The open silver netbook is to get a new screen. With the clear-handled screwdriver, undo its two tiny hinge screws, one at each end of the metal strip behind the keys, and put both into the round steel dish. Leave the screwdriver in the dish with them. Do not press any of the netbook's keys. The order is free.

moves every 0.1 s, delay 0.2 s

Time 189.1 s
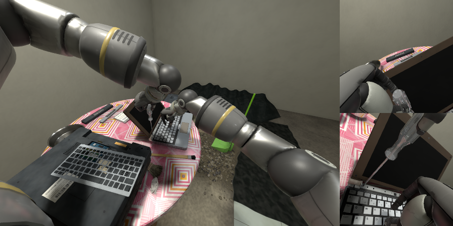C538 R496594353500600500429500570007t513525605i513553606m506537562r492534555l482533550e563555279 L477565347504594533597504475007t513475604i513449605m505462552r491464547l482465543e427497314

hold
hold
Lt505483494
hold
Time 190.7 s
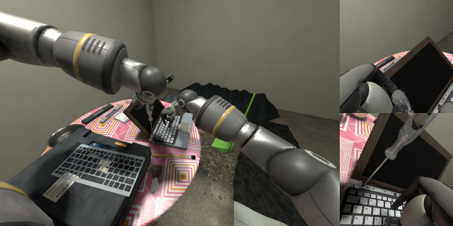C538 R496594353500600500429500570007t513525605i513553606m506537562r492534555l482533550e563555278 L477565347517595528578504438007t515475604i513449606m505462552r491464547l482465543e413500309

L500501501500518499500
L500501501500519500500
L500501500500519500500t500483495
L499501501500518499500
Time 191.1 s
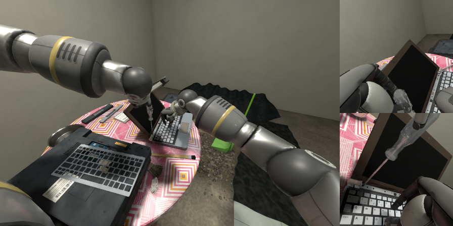C538 R496594353500600500429500570007t513525605i513553606m506537562r492534555l482533550e563555278 L477565348524595522558504418007t517476604i513450605m505462552r491464547l482465543e404504304

L499501501499518499500
L500501501499518500500
L500502501500518500500t499482494
L500502501500519500500
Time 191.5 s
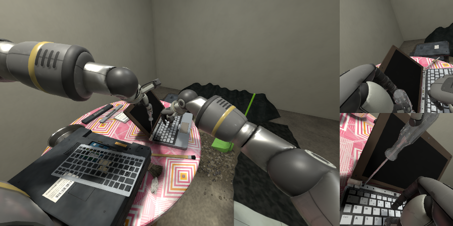C538 R496594353500600500429500570007t513525605i513553606m506537562r492534555l482533550e563555278 L477565348530595513532503405007t517476604i513450605m505462552r491464547l482465543e395508299

L499501501500519500500
L499501501500518500500
L500501501499518499500
L500501501499518499500t498483494i503517493
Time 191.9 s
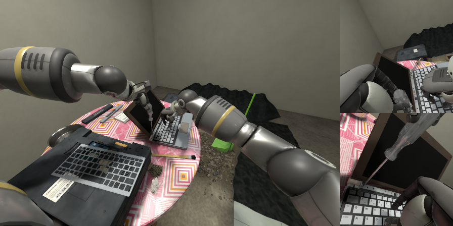C538 R496594353500600500429500570007t513525605i513553606m506537562r492534555l482533550e563555278 L477565348532595505504504400007t516476604i513449605m505462552r491464547l482465543e389513294

L500501501500518500500
L500501501500519500500
L501501502500519500500
L500501502500518500500
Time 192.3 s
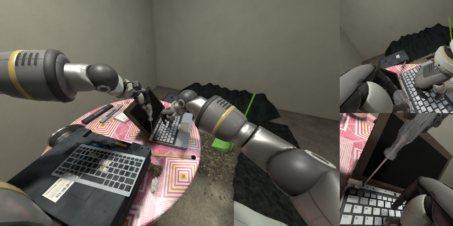C538 R496594353500600500429500570007t513525605i513553606m506537562r492534555l482533550e563555278 L477565348533594496476504403008t515476604i513450605m505462552r491464547l482465543e386516291

L500501501500518500500
L500501501500519500500
L501502501500519500500
L501502501500519500500
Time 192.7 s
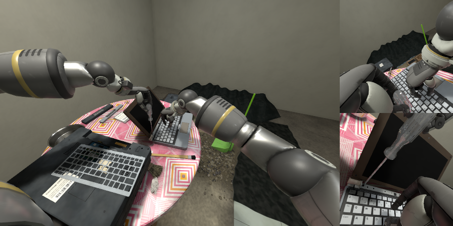C538 R496594353500600500429500570007t513525605i513553606m506537562r492534555l482533550e563555278 L477565348530594487450504414008t514476604i513450605m505462552r491464547l482465543e386516291

L501501500500519501500
L501501500500519501500
L501501500500518500500
L500501500500512500500
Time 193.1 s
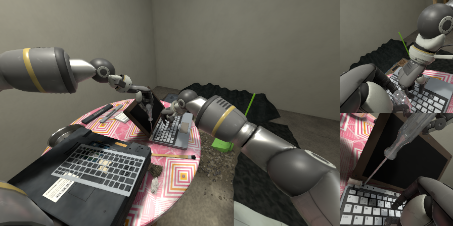C538 R496594353500600500429500570007t513525605i513553606m506537562r492534555l482533550e563555278 L477565348525594479427504431008t514476604i513450605m505462552r491464547l482465543e389515294

hold
L500501500500501500500
hold
Lt499482494
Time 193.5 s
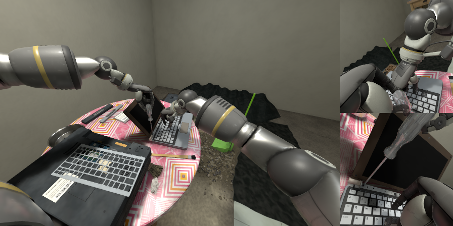C538 R496594353500600500429500570007t513525605i513553606m506537562r492534555l482533550e563555278 L477565348522594475418504442008t514476604i513450605m505462552r491464547l482465543e390515296

hold
hold
L500500500
L501500500500506501500
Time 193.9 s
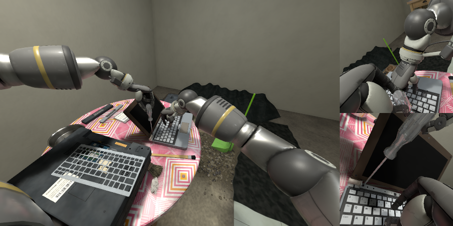C538 R496594353500600500429500570007t513525605i513553606m506537562r492534555l482533550e563555278 L477565348522594475418504443008t513476604i513450605m505462552r491464547l482465543e390515296

L501501501500514501500
L501501501500518500500
L501501500500519500500
L501501500500519500500
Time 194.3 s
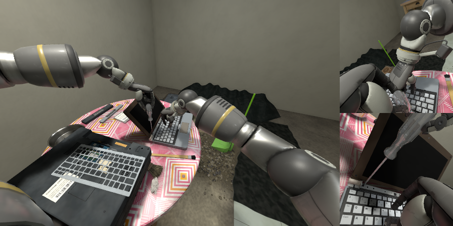C538 R496594353500600500429500570007t513525605i513553606m506537562r492534555l482533550e563555278 L477565348518594472411503454007t513476604i513450605m505462552r491464547l482465543e393514299

L501501500500519500500
L501500500500519500500
L501500500500519500500
L501501500500519500500
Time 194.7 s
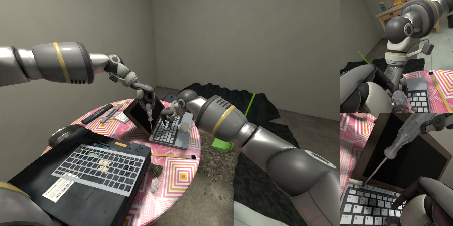C538 R496594353500600500429500570007t513525605i513553606m506537562r492534555l482533550e563555278 L478565348509594469402504482007t513476604i513450605m505462552r491464547l482465543e399514304

L501501500500519500500
L501501500500519500500
L501501500500518500500
L501501500500518501500
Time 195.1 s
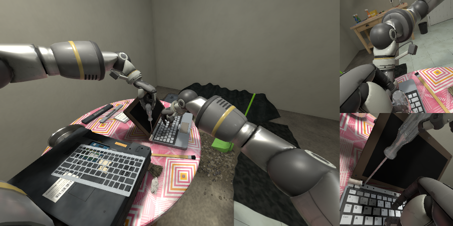C538 R496594353500600500429500570007t513525605i513553606m506537562r492534555l482533550e563555278 L478565348500594467401504512007t513476604i513450605m505462552r491464547l482465543e407514310

L501501500500519501500
L501501500500519500500
L501502499500519500500
L501501499500518500500
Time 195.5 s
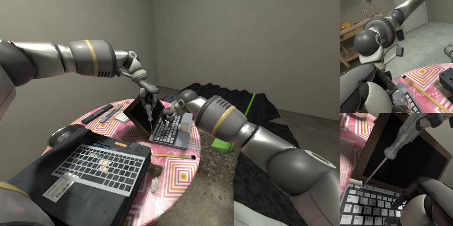C538 R496594353500600500429500570007t513525605i513553606m506537562r492534555l482533550e563555278 L478565348490594469408504539007t513476604i513450605m505462552r491464547l482465543e415514314

L501501499500518500500
L501502500500519500500
L501501500500519501500
L500501499500519501500
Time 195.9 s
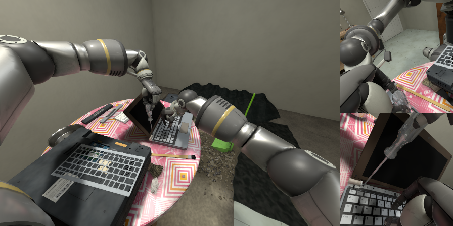C538 R496594353500600500429500570007t513525605i513553606m506537562r492534555l482533550e563555278 L478565348483595473423504564007t513476604i513450605m505462552r491464547l482465543e423514318

L500501499500519500500
L500501500500518500500
L501501499500518500500
L501501499500519500500
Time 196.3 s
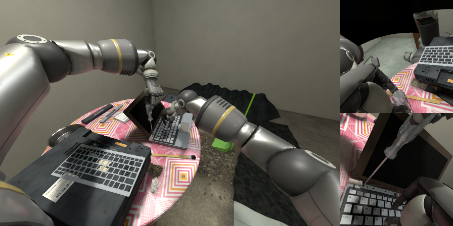C538 R496594353500600500429500570007t513525605i513553606m506537562r492534555l482533550e563555278 L478565348475594479445504583007t513476604i513450605m505462552r491464547l482465543e431514320

L500501499500518500500
L500501500501512500500
hold
L500501500500501501500
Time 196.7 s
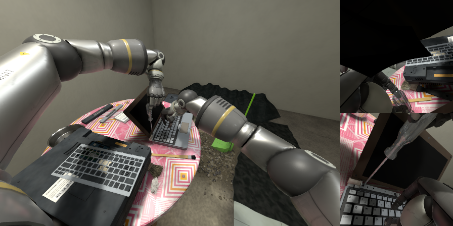C538 R496594353500600500429500570007t513525605i513553606m506537562r492534555l482533550e563555278 L478565347470594486469505595007t513476604i513450605m505462552r491464547l482465543e435513321

hold
hold
L499502500
L500503500500499500500
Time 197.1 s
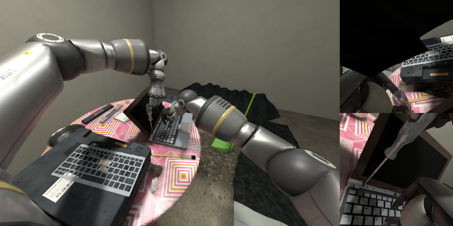C538 R496594353500600500429500570007t513525605i513553606m506537562r492534555l482533550e563555278 L478565347469594487471504596007t513476604i513450605m505462552r491464547l482465543e436513321

L500503501500493500500
L500503501501485500500
L499503501500481500500
L498503501500481500500
L499504502500481500500
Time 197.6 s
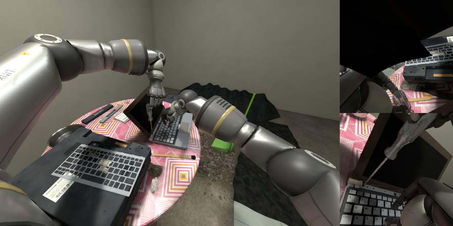C538 R496594354500600500429500570007t513525605i513553606m506537562r492534555l482533550e563555278 L478565347472594483458504591007t513476604i513450605m505462552r491464547l482465543e433514321

L499503502500480500500t503483494
L499503501500480500500
L498503501500480500500
L498503501500480500500
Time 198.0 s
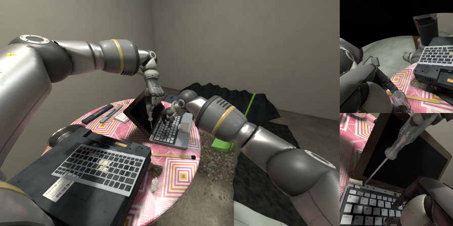C538 R496594353500600500429500570007t513525605i513553606m506537562r492534555l482533550e563555278 L478565348477594476434504575007t512476604i513450605m505462552r491464547l482465543e426514319

L499503501500480500500
L499503501500480500500
L498503501500480500500
L498503501500480500500
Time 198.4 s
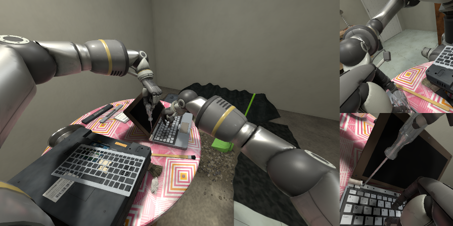C538 R496594353500600500429500570007t513525605i513553606m506537562r492534555l482533550e563555278 L478565348485594470415503553007t511476604i513450605m505462552r491464547l482465543e418514316

L499503501500480500500
L499503500500480500500t507482495i503516494
L498503500500480500500
L498503500500480500500
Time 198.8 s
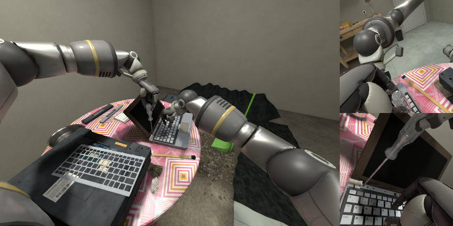C538 R496594353500600500429500570007t513525605i513553606m506537562r492534555l482533550e563555278 L478565348494594468404503527007t510476604i513450605m505462552r491464547l482465543e410514311

L499504500500480500500
L499503501500480499500
L498503501500480499500
L498504500500480500500t509483495i501517493
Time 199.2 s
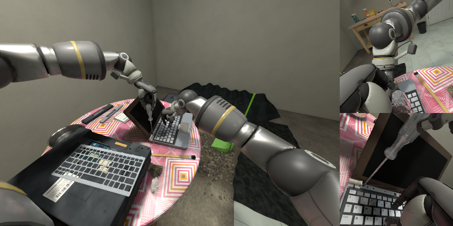C538 R496594354500600500429500570007t513525605i513553606m506537562r492534555l482533550e563555279 L478565348504595468400503498007t510475604i515449606m505462552r491464547l482465543e402514306

L498503499500480500500
L499503500500480500500
L499504500500480500500t510483494
L499504499500480500500
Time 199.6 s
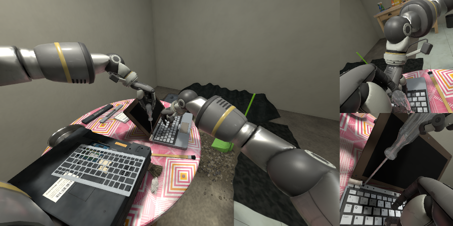C538 R496594354500600500429500570007t513525605i513553606m506537562r492534555l482533550e563555279 L477565348513595470405503470007t510475604i515449606m505462552r491464547l482465543e395514301

L499504499500481499500
L499504500499487499500t511483495
L499503500499494500500
hold
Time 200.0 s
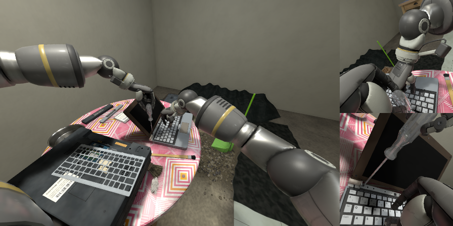C538 R496594354500600500429500570007t513525605i513553606m506537562r492534555l482533550e563555279 L478566348521595475416504446007t511475603i515449606m505462552r491464547l482465543e391514296

hold
hold
hold
hold
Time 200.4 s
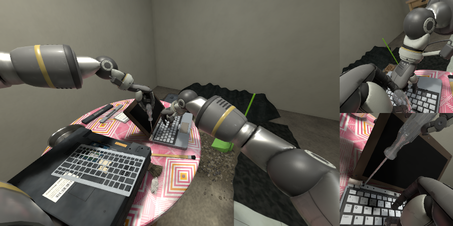C538 R496594353500600500429500570007t513525605i513553606m506537562r492534555l482533550e563555278 L477565348521595475418503444007t512476604i515449606m505462552r491464547l482465543e391514296

hold
hold
hold
L500504500
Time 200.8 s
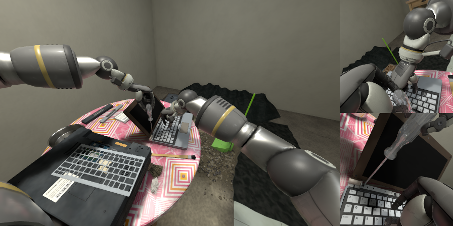C538 R496594353500600500429500570007t513525605i513553606m506537562r492534555l482533550e563555278 L477565348521595475418503444007t513476604i515449606m505462552r491464547l482465543e391514296

L500504500500498499500
L500503500500493499500
L499503499500485500500
L499504499500481500500
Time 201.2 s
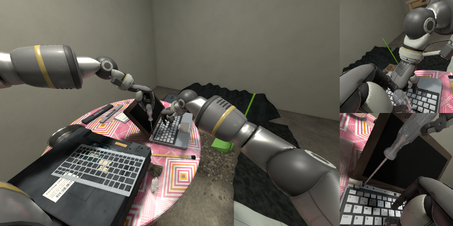C538 R496594354500600500429500570007t513525605i513553606m506537562r492534555l482533550e563555278 L477566348522595476419504442007t513476604i515449606m505462552r491464547l482465543e390514295

L499503499499481500500
L499503499499481500500
L500504499500480500500
L499503499500480500500
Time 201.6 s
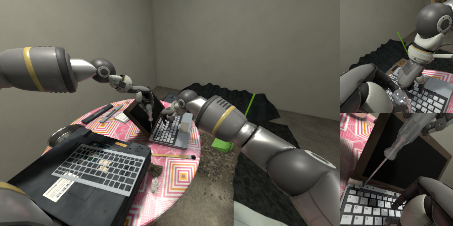C538 R496594353500600500429500570007t513525605i513553606m506537562r492534555l482533550e563555278 L477566348527595482436504423007t513476604i515449606m505462552r491464547l482465543e387514292

L499503499499480500500
L500504499499480499500
L500504499500480500500
L499503499500480500500
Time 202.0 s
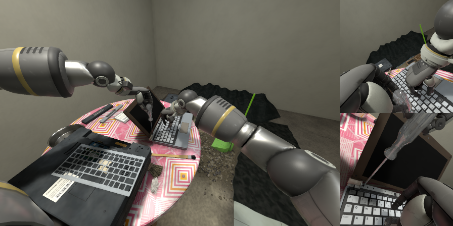C538 R496594353500600500429500570007t513525605i513553606m506537562r492534555l482533550e563555278 L477566348531595491461504408007t513476604i515449606m505462552r491464547l482465543e387513291

L500503499500481500500
L500503499500481500500
L500503498499480500500
L500504498499480499500
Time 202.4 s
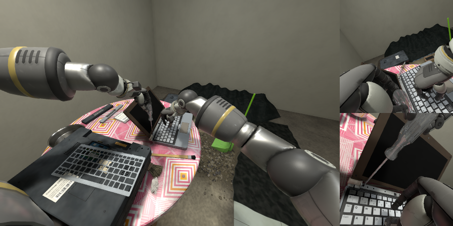C538 R496594353500600500429500570007t513525605i513553606m506537562r492534555l482533550e563555278 L477565348532595500488504401007t513476604i515449606m505462552r491464547l482465543e389510293

L500504499500480500500
L500503499500480500500
L501504499500480500500
L500504499500481500500
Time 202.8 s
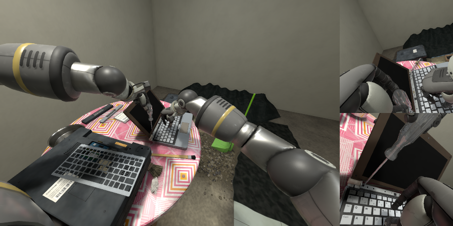C538 R496594354500600500429500570007t513525605i513553606m506537562r492534555l482533550e563555279 L477566348531595510517504402007t513476604i515449606m505462552r491464547l482465543e394505297

L500504498499481500500
L501504498499480500500
L501504499500480500500
L500504499500480500500
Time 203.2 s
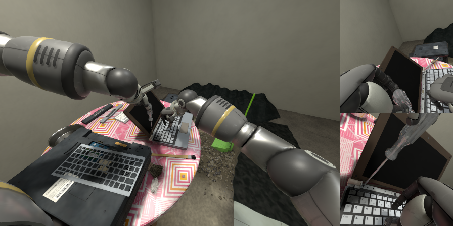C538 R496594354500600500429500570007t513525605i513553606m506537562r492534555l482533550e563555279 L477566348527594518544504410007t513476604i515449606m505462552r491464547l482465543e403500302

L500504499499480500500
L501504499499480500500
L501504499499481500500
L500504499500481500500
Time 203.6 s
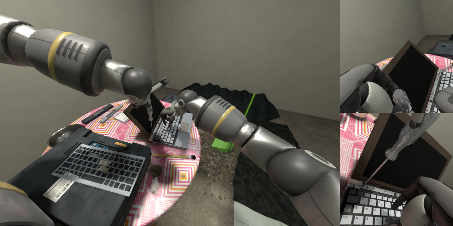C538 R496594354500600500429500570007t513525605i513553606m506537562r492534555l482533550e563555279 L477566348521594525568504427007t513476604i515449606m505462552r491464547l482465543e413496307

L500504499500480500500
L501504499499480500500
L501504500499480500500
L500504500500480500500
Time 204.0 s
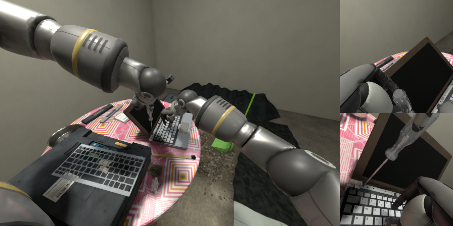C538 R496594354500600500429500570007t513525605i513553606m506537562r492534555l482533550e563555279 L477566347513594530586505449007t513476604i515449606m505462552r491464547l482465543e422494311

L501505499500481499500
L501504499499487499500
L499504500499494500500
hold
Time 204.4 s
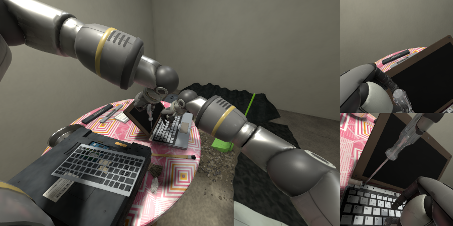C538 R496594354500600500429500570007t513525605i513553606m506537562r492534555l482533550e563555279 L477566347505594533596504473007t513476604i515449606m505462552r491464547l482465543e428494313

hold
Le492519506
Le488530509
hold
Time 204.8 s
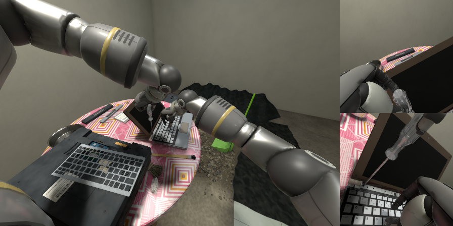C538 R496594354500600500429500570007t513525605i513553606m506537562r492534555l482533550e563555279 L477565347504594533597504476007t513476604i515449606m505462552r491464547l482465543e427497314

hold
hold
hold
hold
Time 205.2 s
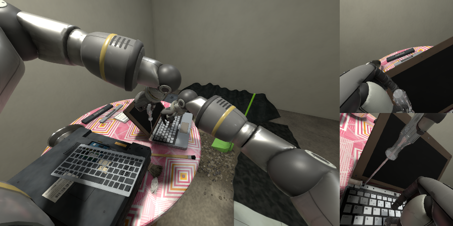C538 R496594353500600500429500570007t513525605i513553606m506537562r492534555l482533550e563555279 L477565347504594533597504476007t514476604i515449606m505462552r491464547l482465543e425501315

hold
L500504500
L500503500
L500502500499505500500
